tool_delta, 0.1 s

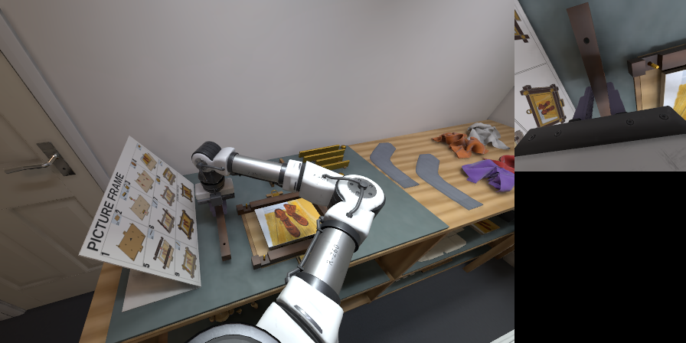R -127 516 414, 1 100 0, 97 -1 26, 25. Base. Camera 1426, 0 64 77, 100 0 0

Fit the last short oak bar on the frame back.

R481527480500500499475 B500500500
